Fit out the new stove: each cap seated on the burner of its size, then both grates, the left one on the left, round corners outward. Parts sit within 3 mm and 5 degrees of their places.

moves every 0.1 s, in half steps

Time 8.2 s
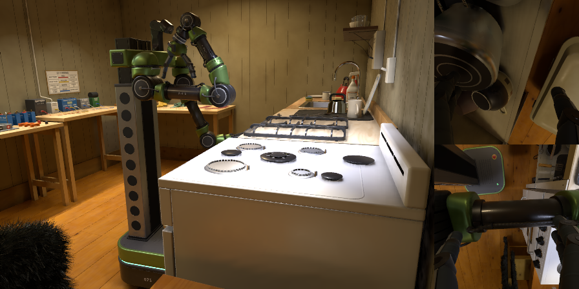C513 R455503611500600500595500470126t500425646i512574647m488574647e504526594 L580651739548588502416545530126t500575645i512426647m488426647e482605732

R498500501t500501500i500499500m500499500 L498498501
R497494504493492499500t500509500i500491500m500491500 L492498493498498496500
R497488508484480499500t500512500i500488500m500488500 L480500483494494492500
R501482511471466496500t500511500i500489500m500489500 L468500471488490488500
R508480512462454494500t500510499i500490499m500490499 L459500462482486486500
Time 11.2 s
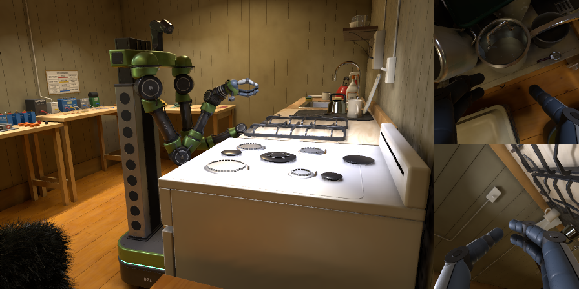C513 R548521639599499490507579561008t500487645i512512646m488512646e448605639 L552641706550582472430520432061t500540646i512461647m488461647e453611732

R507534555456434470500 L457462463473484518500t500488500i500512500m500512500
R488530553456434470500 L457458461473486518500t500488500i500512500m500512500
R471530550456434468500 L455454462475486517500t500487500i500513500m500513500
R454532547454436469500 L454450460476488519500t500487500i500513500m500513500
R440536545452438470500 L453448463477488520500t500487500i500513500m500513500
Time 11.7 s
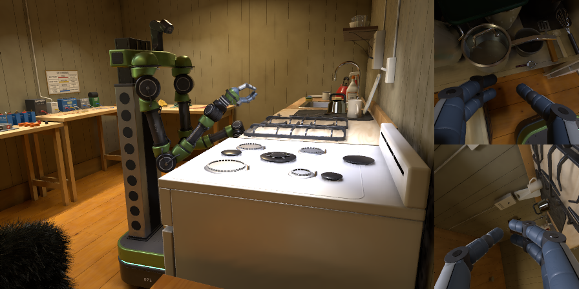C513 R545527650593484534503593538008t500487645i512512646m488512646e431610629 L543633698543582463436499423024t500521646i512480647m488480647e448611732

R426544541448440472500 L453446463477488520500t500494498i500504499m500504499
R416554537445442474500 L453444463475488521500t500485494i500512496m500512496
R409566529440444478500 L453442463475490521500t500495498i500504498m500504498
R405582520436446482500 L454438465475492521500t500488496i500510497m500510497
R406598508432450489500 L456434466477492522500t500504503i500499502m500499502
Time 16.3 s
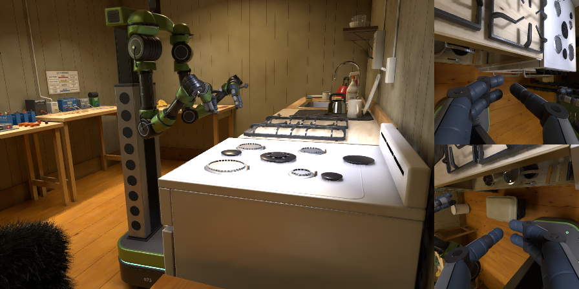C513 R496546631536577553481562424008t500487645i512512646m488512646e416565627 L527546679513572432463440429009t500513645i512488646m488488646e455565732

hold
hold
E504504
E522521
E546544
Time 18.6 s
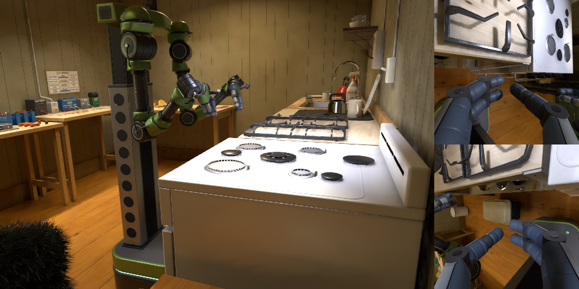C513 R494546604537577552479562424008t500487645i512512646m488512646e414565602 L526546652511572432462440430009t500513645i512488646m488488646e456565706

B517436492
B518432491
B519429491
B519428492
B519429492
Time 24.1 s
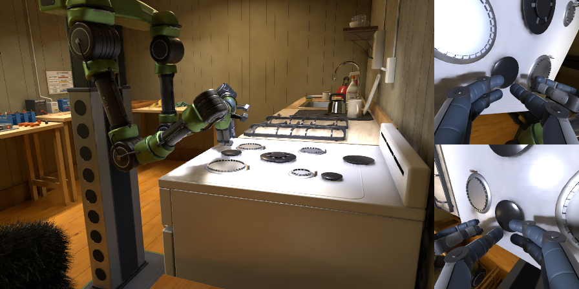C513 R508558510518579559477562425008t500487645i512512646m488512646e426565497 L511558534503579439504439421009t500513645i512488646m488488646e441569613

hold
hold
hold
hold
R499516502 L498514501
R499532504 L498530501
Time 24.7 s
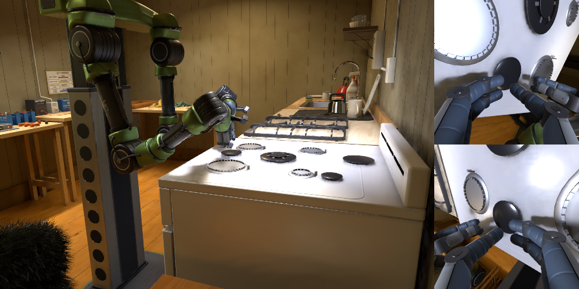C513 R508559509518579559477562425008t500487645i512512646m488512646e426568497 L511560534504579439504439421009t500513645i512488646m488488646e441572613

R499548504 L498546499
R497554505 L498552499
R498546509 L498546492
R500534515 L496534487
R501518520 L497520480
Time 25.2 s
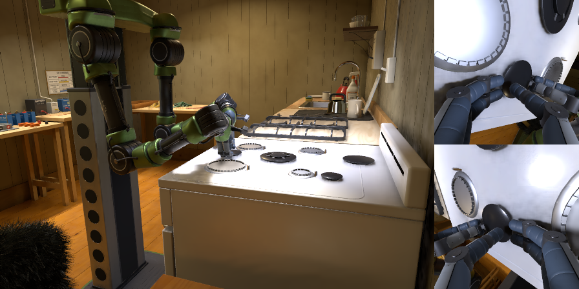C513 R508568511518579559477562425008t500487645i512512646m488512646e422569499 L511568533503579439504438421009t500513645i512488646m488488646e437572615

R500506523 L497506480
R500486516 L496486485
R502468514 L501468489
R519452509 L516452491i500502500
R539442508 L540442495498502501500i500503500m500503500
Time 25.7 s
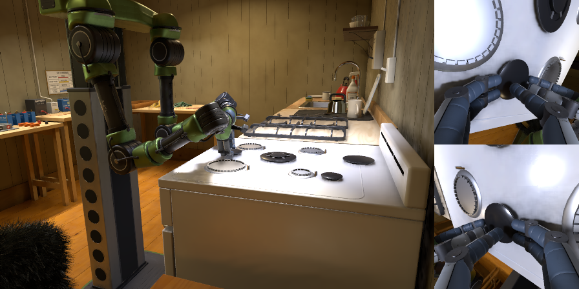C513 R509566513518579558477561424012t500487645i512516647m488516647e423569500 L511566530504579439504439421012t500513645i512484647m488484647e440572614

R572452507502502499500i500495499m500496499 L574450498i500505499m500505499
R602468507502504499500i500494499m500495499 L603468499498504501500i500507498m500507499
R626484507m500494498 L629484500500504500500m500508498
R639492509500504500500i500492498m500493498 L643492500500506500500i500508497m500508498
R646496510500506500500i500491498 L649494500i500509497m500509497
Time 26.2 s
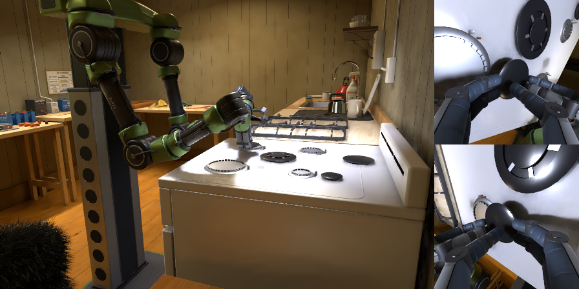C513 R527560513519579558475561425012t500487645i512516648m488516648e439563495 L529560530502579439503439421012t500513645i512484648m488484648e459570606

R648496509m500492497 L651496500498506499500i500509497
R648496509501506498500i500490497m500492497 L651496500i500509497m500509497
R648496511501506498500m500491497 L651496500498504499500i500509497
R648498511501506498500i500490497 L651496498498504499500i500509497m500509498
R648498511i500490497 L650496496499506498500i500509497
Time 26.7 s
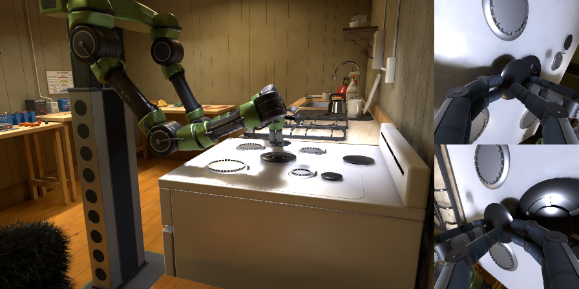C513 R555560513521579557472561426010t500487645i512514647m488514647e459550492 L558560531499579439500439421010t500513645i512486647m488486647e483563601

R642496511501506498500m500492497 L644496496
R630498512i500490497m500492497 L629498495499504498500i500509497
R599506512 L600506495m500508497
R566514513i500490497m500491497 L567514496498502499500i500509497m500509497
R534514511500502500500 L536514494i500509497
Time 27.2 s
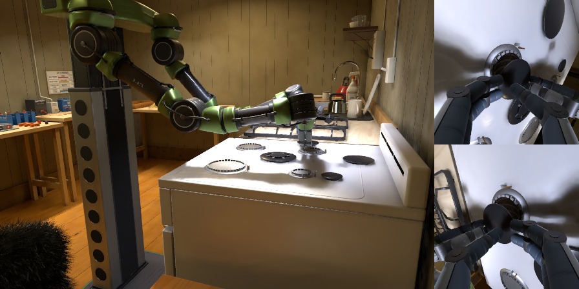C513 R578561513523579557471561426009t500487645i512513647m488513647e476531491 L582561531498579439498439421009t500513645i512487647m488487647e502551598

Ri500490497 Li500509497
hold
hold
R499498511
Rm500493497
hold
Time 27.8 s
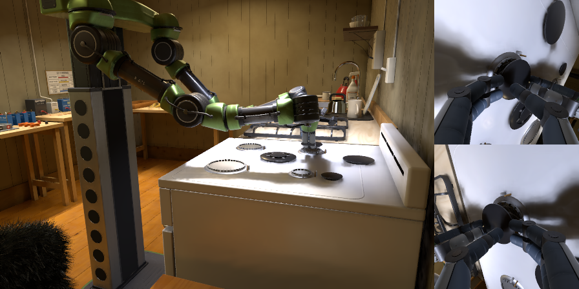C513 R581563513523580556470561426008t500487645i512512646m488512646e478529491 L584563532498579439498439421008t500513645i512488647m488488647e503549598

R497498511 L495500491
R496508509 L495508489
R496518507i500492497m500494497 L495518489m500507497
R496524507i500492498m500494498 L493524489
R498524509 L495526489m500507498
R501516510m500495498 L497518490
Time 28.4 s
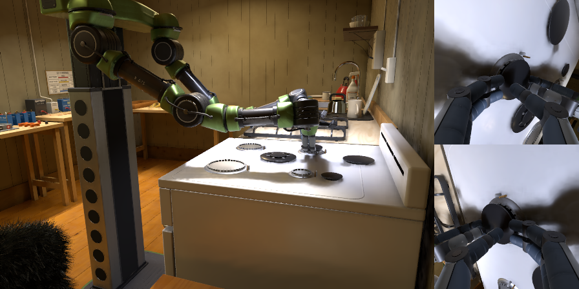C513 R581566513523580556470561426008t500487645i512512646m488512646e478529490 L584566531498579439498439421008t500513645i512488646m488488646e503550598

R505508509i500492498 L501510489
R504504513i500493498 L502506491i500507498
R502502516m500495498 L501506496i500506498
R498504517 L497506497m500505498
R495502518i500494499 L493506496i500505499m500505499
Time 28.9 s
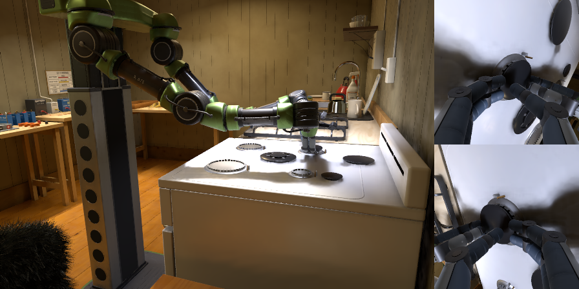C513 R581567513523580556470561426008t500487645i512512646m488512646e479528490 L584567532498579439497439421006t500513645i512490645m488490646e503550598

R492502515m500496498 L488504493i500504499m500504499
R491502511 L487504489i500503500m500503500
R492500508 L488504485i500502501m500502500
R493500504 L491504482i500501501m500501500
R499500504i500494500 L495504481i500500501m500501500
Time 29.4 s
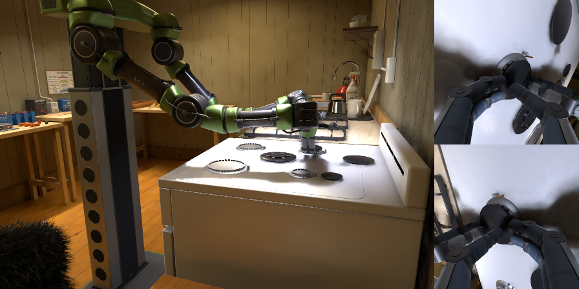C513 R580567513523580556470560426008t500487645i512512646m488512646e478530490 L584567532499579439497439421006t500513645i512490646m488490646e502551598

R504500505 L502504483i500500501m500501500
R507500509i500495500m500496499 L505500488
R506500513 L504502493m500503499
R504500513i500495499 L501502496
R499502513 L498504499
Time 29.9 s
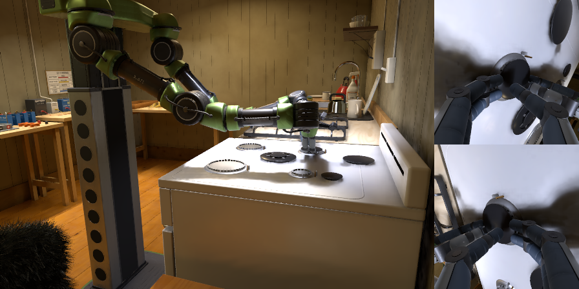C513 R580567512523580556470561426009t500487645i512513647m488513647e479527490 L584567531498579439497439421010t500513645i512486647m488487647e503550598

R495502504 L499504504i500505499
R495500495 L500502515m500504499
R493488489 L501490518m500504499
R494474487 L501474520
R492460488i500498499m500499499 L500460515m500499500
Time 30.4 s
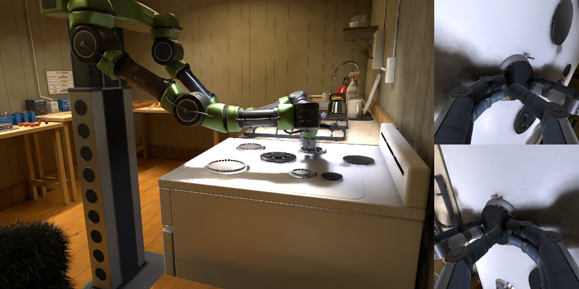C513 R581566512523579557470561427005t500487645i512508646m488509646e478528490 L585567533498579439497439421006t500513645i512491646m488490646e503550599

R492456492i500502500m500503500 L498456509i500498500m500498500
R493466496i500504501m500504501 L497468503i500497500m500497500
Ri500505501
L498492501
hold
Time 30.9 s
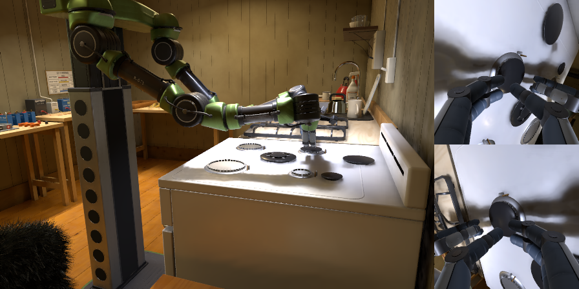C513 R580561511523579557470561427008t500487645i512512646m488512646e478528489 L585561534498579439497438421008t500513645i512488646m488488646e504549599

hold
hold
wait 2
R496498499 L495498497
hold
hold
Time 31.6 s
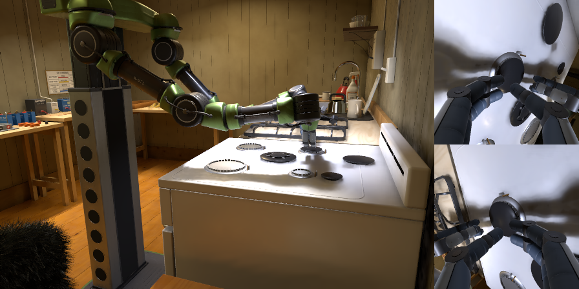C513 R580561510523579557470561427008t500487645i512513647m488512646e478529489 L585561534498579438497438421008t500513645i512488646m488488646e504549599

hold
hold
R482494495502504499500 L489494497500504500500
R467492484500510500500 L479492491500510500500
R440488471500520500500 L464486483500520500500
R417486461500528500500 L451484474500528500500
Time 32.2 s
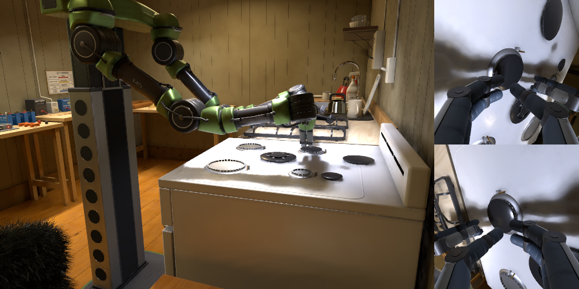C513 R577560509525579556467561428008t500487645i512513647m488512646e473535489 L582560533495579439494438421008t500513645i512488646m488488646e504549599

R393486451500536500500 L439484465500536500500
R375486445502540499500 L433488458500542500500
R364492444502544499500 L427492454500544500500
R362498445502544499500 L428498451500546500500
R368504451500542500500 L430506451500544500500
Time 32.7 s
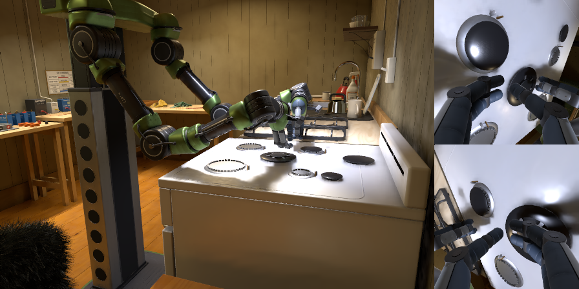C513 R555559498539579548450562439008t500487645i512513647m488512646e449557491 L570559525480579442474439425008t500513645i512488646m488488646e505547594

R380508456500538500500 L438510455500540500500
R402510467500532500500 L450512462500532500500
R425510475500524500500 L463510471500524500500
R453508486500516500500 L474508482500516500500
hold
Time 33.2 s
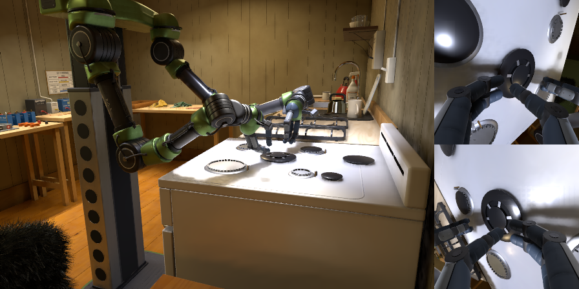C513 R537560492548579539439562451009t500487645i512513647m488512646e430566496 L561561518469579447459439432008t500513645i512488646m488488646e506545589

hold
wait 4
L498498501
hold
hold
R501514502 L498512499
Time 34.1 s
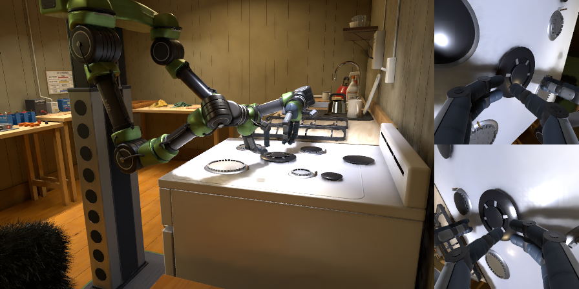C513 R536561491549579538438562452009t500487645i512513647m488512646e429567496 L560561518468579448458439433008t500513645i512488646m488488646e506545588

R501528502 L498528499
R501542504 L497542497
R501546504 L495546497
R504540507 L492538494
R507526511 L487526491
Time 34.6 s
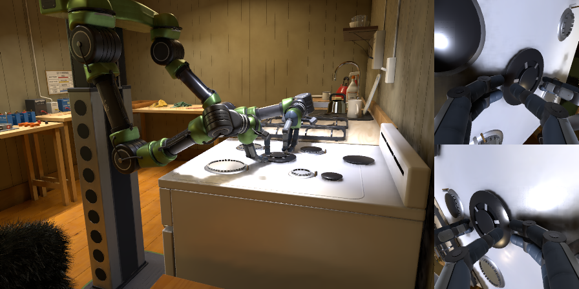C513 R537568492549579538438562452009t500487645i512513647m488512646e427568497 L560568517468579448458439433008t500513645i512488646m488488646e505546588

R511514516 L484514488
R513502517 L484504486
R510486514 L487486489500500500500
R505470509 L487468489m500500501
R487452499m500498500 L475452484i500502500
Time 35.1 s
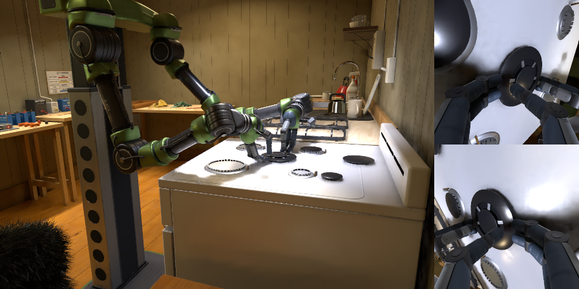C513 R538567493548579537438561452012t500487645i512516647m488516647e427567498 L558567515468579448458439433012t500513645i512484647m488484647e503547588

R465442487i500496500 L458442476m500503500
R432450471i500495499m500495499 L428450464i500505499m500505499
R405466458i500494499m500494499 L399466451i500506498m500506498
R384482447i500493498m500493498 L378484440i500507498m500507498
R371492440i500492498m500493498 L365492433i500507498m500508498
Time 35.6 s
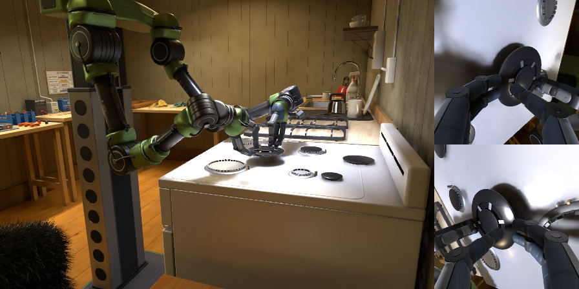C513 R524560486549579537438561452012t500487645i512516648m488516648e423568497 L544560508468579448458439432012t500513645i512484648m488484647e496552586

R367496437m500493497 L361496431i500508498
R365498438i500491497m500492497 L359496431m500508498
R372498442i500491497m500492497 L364498434i500508497m500508498
R382500448i500491497m500492497 L373500439i500508497m500509498
R408510461i500491497m500492497 L400508453i500509497
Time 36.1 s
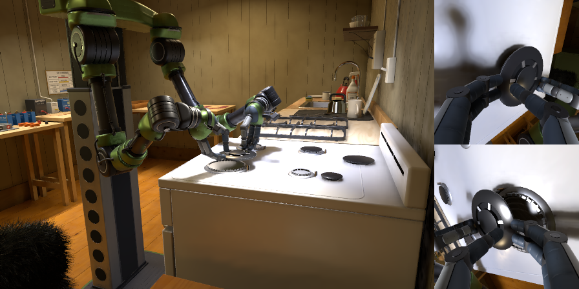C513 R500560474549579537438561452011t500487645i512515647m488514647e412571499 L520560496468580449458440432010t500513645i512486647m488486647e482559584

R437520476i500490497 L428516466
R466518489m500491497 L457518479i500509497m500509497
hold
Ri500490497 L486504494
Rm500491497 Li500509496m500509497
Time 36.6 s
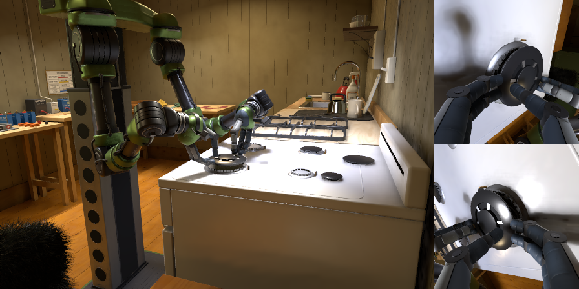C513 R494563471548579537437561452010t500487645i512514647m488513647e408571501 L513563493468580448458439432010t500513645i512486647m488487647e477562585

Ri500490497 L491498496
Li500509496
Ri500490497m500491497 Lm500509497
R503500510i500489497 L493500496
R503508510 L493508496i500509497
R503518510 L493518496
R503526510m500491497 L491524496
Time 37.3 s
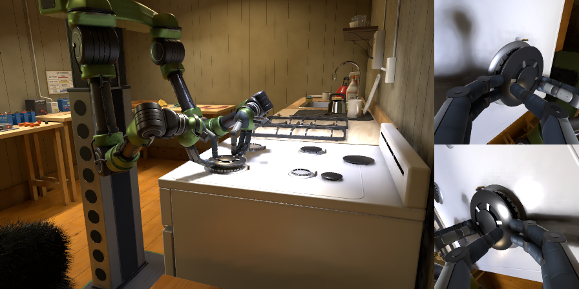C513 R493564471548579537437561452009t500487645i512513647m488513647e408571501 L513564493468580449458439432009t500513645i512487647m488487647e476562585

R502526508 L493524496
R506518507m500490496 L495518495m500509497
R508510508 L498510494i500510497
R510506512 L499506496i500509497
R508504514m500492497 L496504499
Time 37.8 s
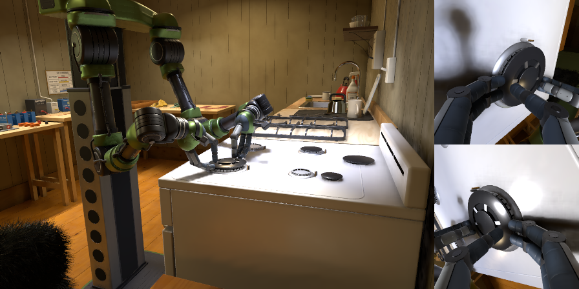C513 R493567471548579537437561451008t500487645i512511646m488512646e407571502 L514567493468580448458439432007t500513645i512489645m488489646e476562585

R505504517 L492504500i500507498
R500504516 L487502499
R498504515i500492499 L485502498i500506499m500506498
R496502509 L482502495
R497502505i500492499m500493497 L483502490i500505499
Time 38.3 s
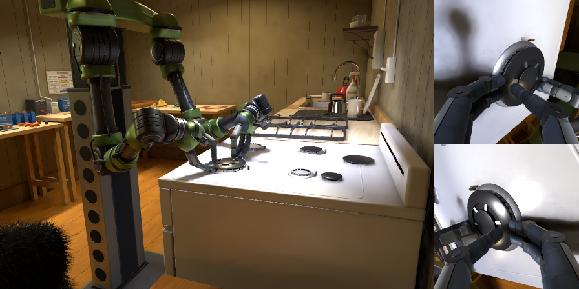C513 R493567471548579537437561451008t500487645i512512647m488512647e406571503 L513567494468580448458439432008t500513645i512488646m488488646e475563586

R502502499i500492499 L488502485i500505499
R506500500 L494500485i500506499m500506498
R511500501i500493498 L498500486
R514500505m500494497 L501502489m500507498
R514500506 L502502493
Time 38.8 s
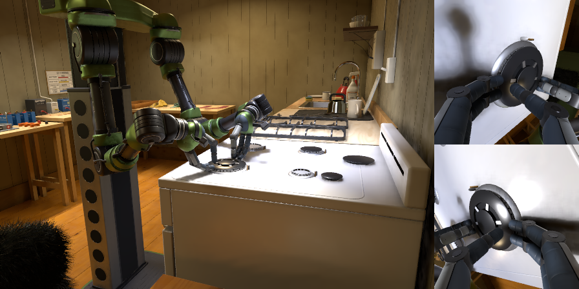C513 R493567471548579537437561452008t500487645i512512647m488512647e407571503 L513567493468580448458439432009t500513645i512487647m488487647e476562585

R510502508 L498504494
R506502507 L495504497m500508498
R498502501 L499502502i500507498
R492500494 L505500509
R489488489 L507488511m500507498
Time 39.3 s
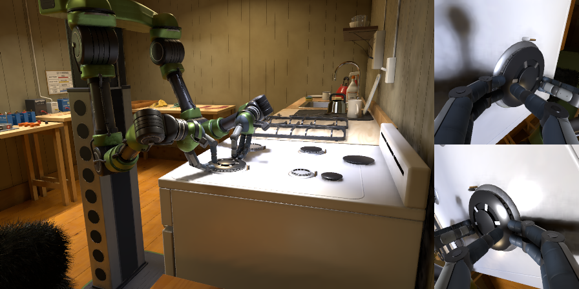C513 R493568470548579538437561452006t500487645i512509646m488510645e407571503 L514567494468579448458439433006t500513645i512490646m488491646e476562586

R489474489i500495499m500495498 L510474512m500505498
R489462491i500498499m500498499 L507462511m500502499
R491460496i500501500m500504502 L502460508i500499500m500499500
R494468500i500505501m500506502 L500468506i500495501m500497501
Ri500506501 Lm500495501
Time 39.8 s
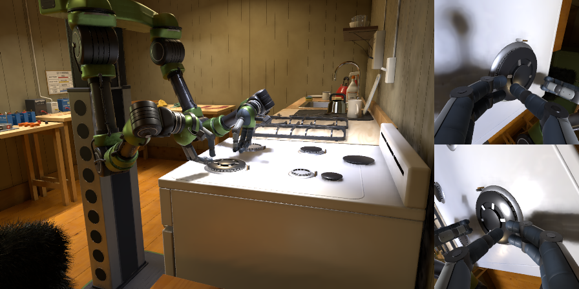C513 R491562469549579538438562452006t500487645i512509646m488510646e408571500 L515562495468579448458439433005t500513645i512491646m488492645e477562585

Ri500505501m500503501 Li500496501m500495501
hold
Lm500498501
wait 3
L501500502
L501500504
hold
hold
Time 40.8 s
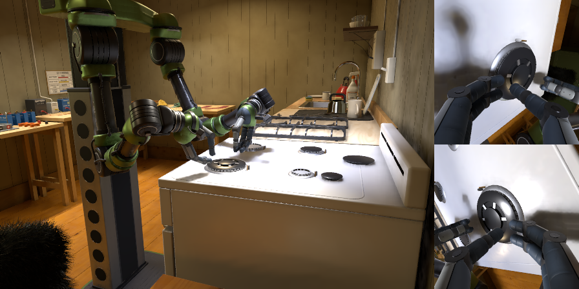C513 R491561469549579538438562452008t500487645i512512646m488512646e409571500 L515561495468579448458439433008t500513645i512488646m488487647e478561585

hold
R514496498 L511496495500496500500
R533494491 L527494486500492500500
R561490481500498500500 L553492473500482500500
R586488472 L577490462498476501500
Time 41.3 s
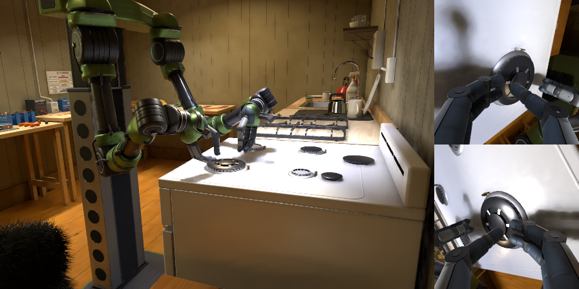C513 R497560467548579538438562452008t500487645i512512646m488512646e411570497 L520561493470579446462439431008t500513645i512488646m488487647e479560584

R609488466499496498500 L597488453498468501500
R624488460499496498500 L611488444498464501500
R635488457499496498500 L620488440500460500500
R639490455499496498500 L624490439499458498500
R641492455499496498500 L624492437499458498500
